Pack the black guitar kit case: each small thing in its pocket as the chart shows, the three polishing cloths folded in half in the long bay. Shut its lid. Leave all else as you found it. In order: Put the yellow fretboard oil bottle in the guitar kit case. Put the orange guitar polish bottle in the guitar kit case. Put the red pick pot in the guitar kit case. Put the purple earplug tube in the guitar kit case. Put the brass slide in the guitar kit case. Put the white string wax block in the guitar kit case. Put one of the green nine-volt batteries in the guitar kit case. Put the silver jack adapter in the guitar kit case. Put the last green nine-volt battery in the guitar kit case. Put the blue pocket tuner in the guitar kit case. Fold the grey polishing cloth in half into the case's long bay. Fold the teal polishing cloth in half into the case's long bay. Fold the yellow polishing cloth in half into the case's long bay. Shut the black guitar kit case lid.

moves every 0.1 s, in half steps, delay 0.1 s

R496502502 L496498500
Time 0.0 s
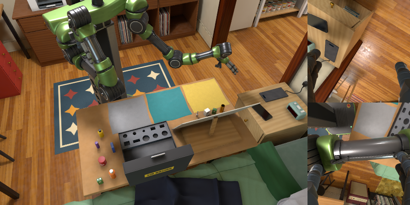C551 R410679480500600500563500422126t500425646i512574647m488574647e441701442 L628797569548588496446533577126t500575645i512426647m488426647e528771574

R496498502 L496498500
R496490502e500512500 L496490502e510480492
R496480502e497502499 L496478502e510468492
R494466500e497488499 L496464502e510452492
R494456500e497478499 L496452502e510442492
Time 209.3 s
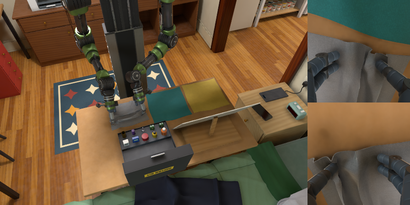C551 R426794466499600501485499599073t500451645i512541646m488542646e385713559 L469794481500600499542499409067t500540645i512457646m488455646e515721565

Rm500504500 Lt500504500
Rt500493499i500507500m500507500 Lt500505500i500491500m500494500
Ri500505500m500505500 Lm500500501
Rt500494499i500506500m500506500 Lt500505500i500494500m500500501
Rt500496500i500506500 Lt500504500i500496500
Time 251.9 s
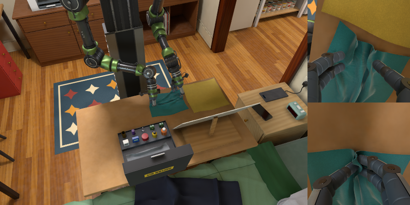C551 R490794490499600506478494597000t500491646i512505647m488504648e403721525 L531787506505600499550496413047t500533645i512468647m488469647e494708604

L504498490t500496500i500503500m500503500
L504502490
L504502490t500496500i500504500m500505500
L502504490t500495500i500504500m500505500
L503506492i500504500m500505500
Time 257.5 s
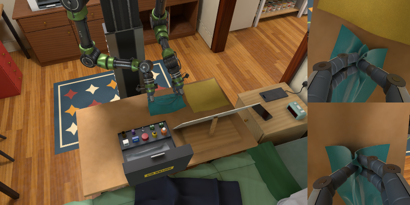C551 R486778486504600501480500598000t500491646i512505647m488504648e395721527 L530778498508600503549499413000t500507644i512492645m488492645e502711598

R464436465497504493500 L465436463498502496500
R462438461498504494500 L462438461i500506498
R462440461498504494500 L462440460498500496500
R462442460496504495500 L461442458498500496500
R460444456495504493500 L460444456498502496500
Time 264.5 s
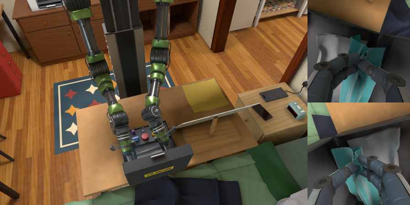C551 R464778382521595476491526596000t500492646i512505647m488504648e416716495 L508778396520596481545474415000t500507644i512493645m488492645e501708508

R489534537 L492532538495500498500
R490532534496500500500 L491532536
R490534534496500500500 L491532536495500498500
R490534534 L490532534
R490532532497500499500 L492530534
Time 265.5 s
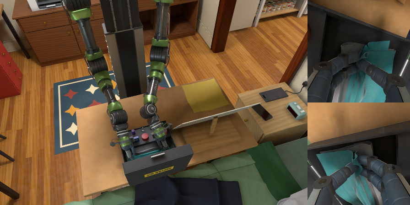C551 R461790394523593472491530595000t500492646i512505647m488504648e412719505 L504790407521595477545470416000t500507644i512493645m488492645e500712518

hold
hold
hold
R498496505503502501500 L502496506503498501500
R497492508508502503500 L503492507510498502500
R497490508515502505500 L504488509515498505500
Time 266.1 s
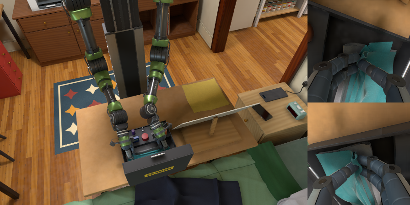C551 R460790395522594474492528596000t500492646i512505647m488504648e412719505 L504790408521596479545472415000t500507644i512493645m488492645e500712518

R497488508520500507500 L502488510519500505500
R498490510523500508500 L498490512522500506500
R496492512523500508500 L499494513523500508500
R496494512523500508500 L498496516523500508500
R496496512522500506500 L500496515523500508500
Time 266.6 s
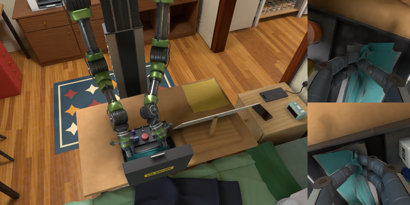C551 R460789397517598489491513599000t500492646i512505647m488504648e413718501 L504788410516599494546487412000t500507644i512493645m488492645e501710513

R496500512519500505500 L498500516520500507500
R496504512515500505500 L499502513517500504500i500506498
R497504508510500504500 L498504512512500502500
R497504508508500503500 L499504509507500501500
R498502505
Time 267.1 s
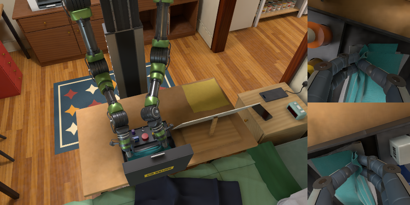C551 R459789399514599500491501600000t500492646i512505647m488504648e415716497 L503789412513599506546499411000t500507644i512493646m488492645e501708509

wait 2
L502498506
R500498500 L503496503
R501488493 L507488497
R501474482 L510476487
R506462472497498499500 L512462478
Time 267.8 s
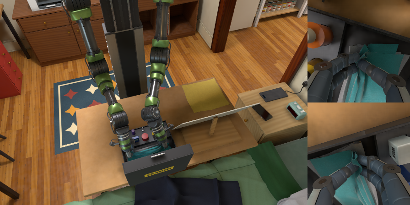C551 R459788398514599501491500600000t500492646i512505647m488505648e415716496 L504788411513599506546500411000t500507644i512493646m488492645e501708508

R507454465 L514454470497498499500
R509450464497500499500 L516450465
R510448461496500500500 L516448465
R510448461 L516446465495500498500
R511448463496500500500 L514446466
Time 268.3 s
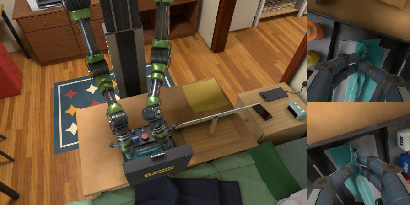C551 R461779390514599499490502599000t500492646i512505647m488505648e417713490 L506779404513599505547499412000t500507644i512493646m488492645e501704503

R509446464495500498500 L515446468495500498500
R508444466495500498500 L515444468495500498500
R506440472495500498500 L513442473495500498500
R504440479496502500500 L510440483
R498444501496502500500 L503444503497500499500
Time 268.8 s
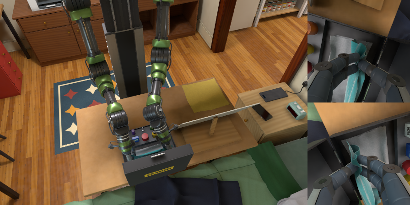C551 R464767383516599496489505599000t500492646i512505647m488505648e419711486 L508767396514599501547495412000t500507644i512493646m488492645e502702500

R491452521 L497452525497500499500
R485466543 L491468545
R482478555 L485480558
R479490563 L483490563
R479498563 L484496565
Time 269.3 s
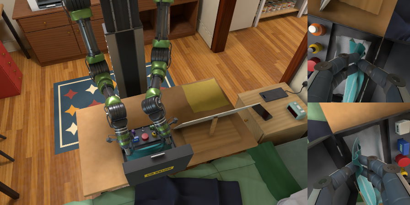C551 R462759389516599495490507599000t500492646i512505647m488505648e416715493 L507759402514599500546493412000t500507644i512493646m488492645e501707508

R479500559 L484500561
R483502553 L488502555
R485500543 L490502543
R490500532 L492502534
R493500520 L496502521
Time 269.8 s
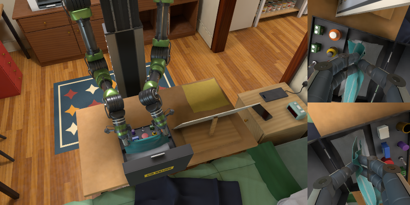C551 R458758400516599495490507599000t500492646i512505647m488505648e413718502 L503758413514599500546493412000t500507644i512493646m488492645e501712517

hold
R497502503
hold
hold
hold
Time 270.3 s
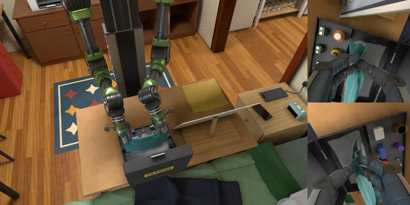C551 R458759401516599495490507599000t500492646i512505647m488505648e412718503 L503759415514599500546494412000t500507644i512493646m488492645e501713518

hold
R499498503 L502498504
Re511502474 Le500498474
Re510512472 Le500508474
Re512524471 Le499520472
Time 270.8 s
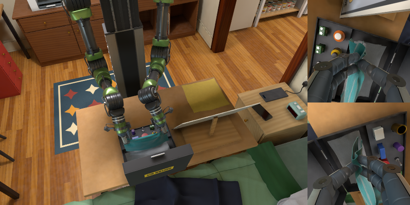C551 R458758401516599495490507599000t500492646i512505647m488505648e412719503 L503758415514599500546494412000t500507644i512493646m488492645e501714518

Re513530469 L503498503e499526472
Re512534467 Le500530470
Re514536466 Le500532470
Re514536466 Le500532468
Re514534466 L502500504e500530470
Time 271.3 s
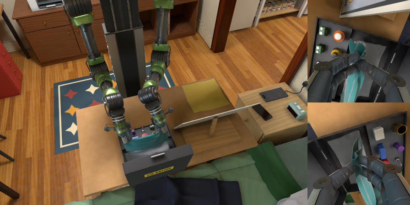C551 R458759401516599495490507599000t500492646i512505647m488505648e413728501 L503758415514599500546494412000t500507644i512493646m488492645e501723516

Re514528466 Le500526470
R496500502e513522469 Le499518472
Re512514471 L503500503
hold
hold
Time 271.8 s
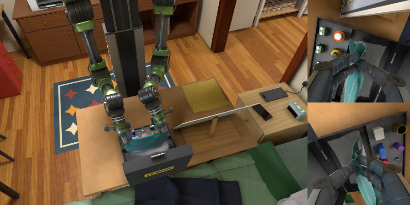C551 R458759401516599495490507599000t500492646i512505647m488505648e414734499 L503759415514599500546494412000t500507644i512493646m488492645e501729515

hold
hold
hold
R497508508 L500508511
R493516514 L498516516
R492526518 L496526521
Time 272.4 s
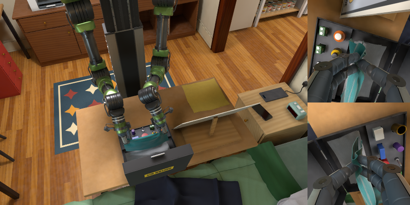C551 R458760402516599495490507599000t500492646i512505647m488505648e414735500 L503759415514599500546494412000t500507644i512493646m488492645e501729516

R494530516 L497532519
R498534505 L500536506
R501534491 L506536493
R504534479501500502500 L511534480502498499500
R506532472503500501500 L513532473
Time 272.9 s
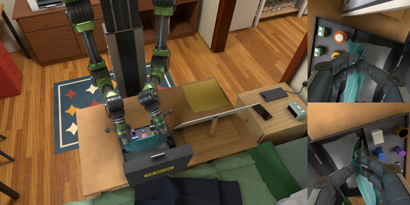C551 R458766402516599495490506599000t500492646i512505647m488505648e413735502 L502766416514599501546494412000t500507644i512493646m488492645e501730517

R507530471 L512530471502500499500
R507530471 L513530473502500499500
R508530473501500502500 L512530476
R506530474 L512532476
R506532474 L512532476500500500500
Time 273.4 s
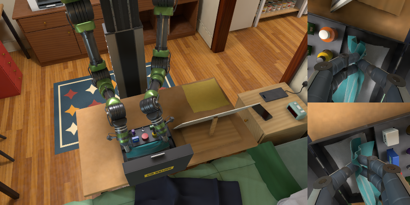C551 R460773396515599497490504599000t500492646i512505647m488505648e415733496 L504773409514599502547496412000t500507644i512493646m488492645e501727511

R506530472 L513532473
R507530471500500500500 L513530473501500502500
R507530471 L513530473
R507530471503502501500 L513530473503500501500
R507530471 L513530473
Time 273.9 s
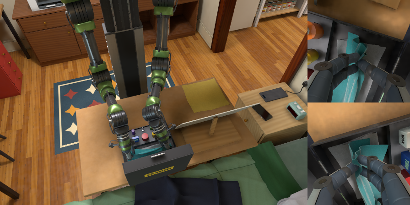C551 R462780389515599499490503599000t500492646i512505647m488505648e417731491 L506780403513599504547497412000t500507644i512493646m488492645e501723505

R507528469503502501500 L513528473502500499500
R507528469503500501500 L513528475503500501500
R506528472503500501500 L512526476504498500500
R507526471503500501500 L513526475504498500500
R506524472505500502500 L513522475504500500500
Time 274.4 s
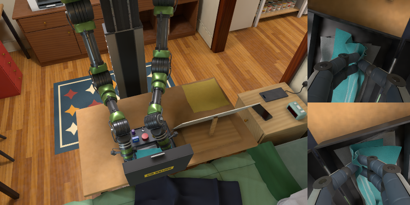C551 R463786383514599501490500599000t500492646i512505647m488505648e420727483 L508786396513599507547500412000t500507644i512493646m488492645e502716496

R506518472508500503500 L513516479507500501500
R504512479 L510510487507500501500
R503508486505500502500 L509504496507500501500
hold
hold
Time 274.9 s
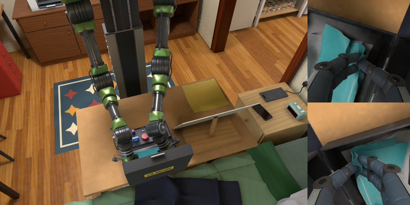C551 R465789378512599506489495599000t500492646i512505647m488505648e423722475 L510789391512599512547505412000t500507644i512493646m488492645e502706486

hold
hold
hold
R498500501500502500500 L505494513498500501500
R499500498t500510496i500494497m500492496 L507494512t500497499i500503499m500503499
R499500498t500499498i500504499m500504498 Lt500504500i500496500m500496500
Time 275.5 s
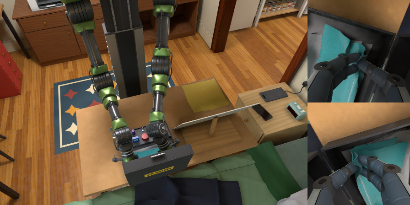C551 R465789378512599506490495599000t500492646i512505647m488505648e423722475 L510789391511599512546506412000t500507644i512493646m488492645e502706485

R499498498t500499499i500503500m500504499 L507492512t500507502i500493501m500494501
R500496500497500499500t500490500i500512500m500512499 L505492511496498500500t500511502i500490501m500491501
R501496502496500500500t500489501m500512500
R500498504495500498500t500492500i500508500m500508500 L501494513493500499500t500505500
R500498504493500499500t500497500 L500494511493500499500
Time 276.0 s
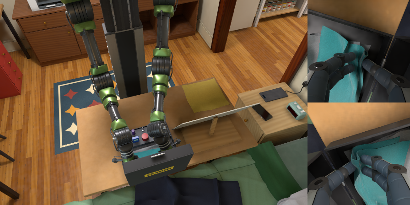C551 R465789377513599505490496599015t500483646i512515646m488516646e423722475 L511789391511599510547504412016t500518646i512484647m488484647e502707487

R500498500492500497500 L500492506490500498500
R502496495490500498500 L503492501490500498500
R505494491490500498500 L505488496490500496500
R504490490490500498500 L506486493490500496500
R504484490490500498500 L506482493490500498500
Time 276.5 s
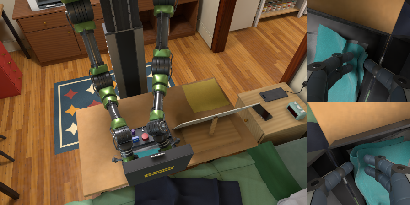C551 R465788375514599499490502599018t500482646i512517646m488517646e422723476 L511788389513599504547497412018t500518645i512483647m488483647e502710489

R502478490492500497500t500498500i500502500m500502500 L507476495490500498500t500502500i500498500m500498500
R502466495t500497500 L504464500
R501452502497500499500t500495500i500504500m500504500 L501452508t500505501i500496500m500496500
R496438512 L498436516t500503500
R495428519t500496500i500504500m500504500 L496426521t500504500i500496500m500496500
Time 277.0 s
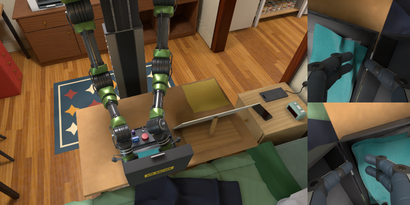C551 R466781373516599495490507599023t500479645i512519646m488520646e422724478 L511781387514599499547492412024t500521646i512480647m488480647e502713493

R493424529t500497500i500504500m500504500 L493424529t500503500i500496500m500496500
R492430532 L492430532
R493452525 L493452525
Lt500501500
hold
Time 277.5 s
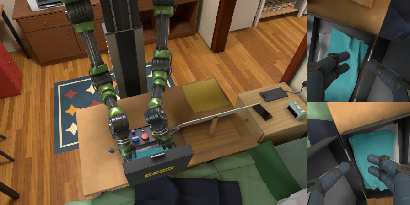C551 R464767378516599495490507599031t500475645i512524647m488524647e421726481 L510767392514599499547492412031t500524646i512476647m488476647e502717498

R501500502
hold
hold
hold
R500498504 L502498506
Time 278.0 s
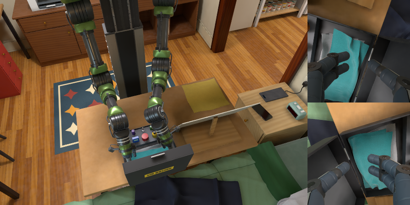C551 R464767378516599495490507599032t500475645i512524647m488524647e421726481 L510767392514599499547492412032t500525646i512476647m488476647e502717497

R500496504
L502498504
hold
hold
R497500519t500498500i500501500m500501500 L497498519t500501500i500499500m500499500
R493500535t500496500i500504500m500503500 L493498535501502502500t500504500i500497500m500497500
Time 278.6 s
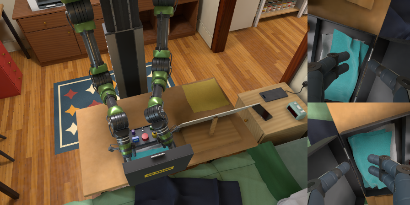C551 R464766378516599495490507599032t500475645i512524647m488524647e421726482 L510767392514599499547492412032t500525646i512476647m488476647e502718498

R487498557501500502500 L487498557
R482496572t500496500i500504500m500504500 L485498573i500497500m500497500
R481496586502500504500t500497500i500504500m500504500 L483496583503500501500t500503500i500496500m500496500
R478498594t500496500i500504500m500504500 L481498590503500501500t500503500m500496500
R480498597503498503500t500496500i500504500m500505500 L480498593503502503500t500505500i500495500m500495500
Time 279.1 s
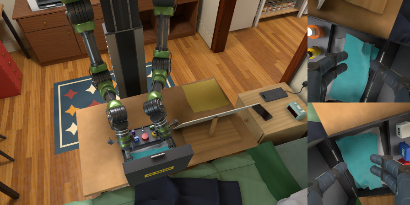C551 R461766392515599495490506599042t500470646i512529647m488529647e417732494 L507766405513599500546494412041t500530646i512471647m488471647e502726510

R478498598503498503500t500496500i500503500 L480498597503502503500t500503500m500497500
R478496598t500495500i500505500m500505500 L480496597t500505500i500495500m500495500
R478498598503500503500 L479496595503500503500
R478498598503500503500t500495500i500505500m500505500 L479498595t500506500i500494500m500494500
R480498597i500504500 L480498593503502503500t500503500i500497500m500497500
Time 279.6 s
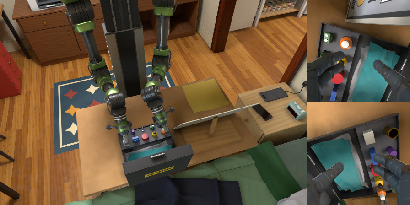C551 R457765412513599497489504599054t500464646i512535647m488535647e410737510 L503765425511599501546496411053t500536646i512466647m488466647e503734527

R485500595503498503500t500495500i500505500m500506500 L486502592t500506500i500494500m500494500
R494504596503498503500m500504500 L493504592503502503500t500503500i500496500m500496500
R506510593502498506500t500495500i500506500m500506500 L503510592503502503500t500506500i500494500m500494500
R519514592502496506500i500504500m500504500 L516514591502504506500t500504500
R531520591501496508500t500494500i500506500m500506500 L529520590500504506500t500506500i500494500m500494500
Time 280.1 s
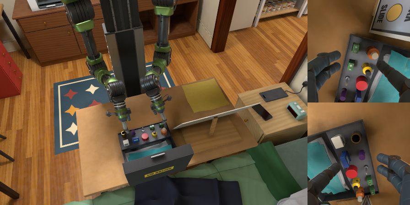C551 R455765433510599499488503599066t500458646i512541647m488541647e403739524 L501765445509600502544498410066t500542646i512459647m488459647e506738544

R541522589501496508500t500496500i500504500m500504500 L537524589499504507500t500504500i500496500m500496500
R548526590501496508500t500494500i500506500m500505500 L543526588499504507500t500506500i500494500m500494500
R550528590500496506500t500496500i500504500 L547526587498504505500
R552528589500494506500t500495500i500506500m500506500 L547528587498504505500t500505500i500494500m500494500
R551528585500494506500i500504500 L544528586498506505500t500504500
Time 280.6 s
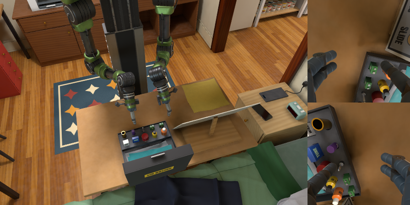C551 R465770451505600499485501599080t500451646i512548647m488547647e398738530 L510770463504600501541499409080t500549646i512452647m488452647e510738566

R547524578500496506500t500496500i500505500m500505500 L541526578499504507500t500504500i500496500m500496500
R539522568500496506500t500496500m500504500 L535522568498504505500t500504500i500496500m500496500
R530518552 L526516552
R520514537 L517512536501502502500
R511508521i500501500 L510508520
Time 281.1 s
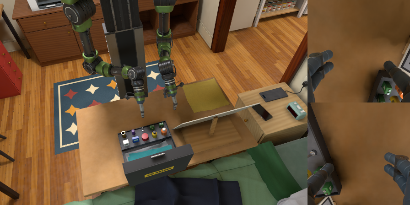C551 R473775466500600499482501598091t500445646i512553647m488554647e396738529 L518775478500600500539499408091t500555646i512446647m488446647e508735582

hold
hold
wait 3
R499502503 L497502503
L496504502
R499504503
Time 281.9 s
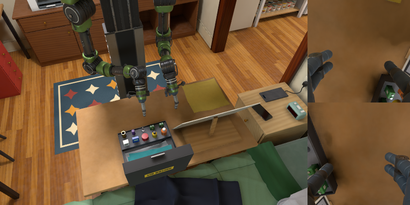C551 R475775468500600499482501598091t500445646i512554647m488554647e396738529 L519775480500600500538500408092t500555646i512446647m488446647e507735583

hold
R499502503
hold
hold
B499503500
B498513500
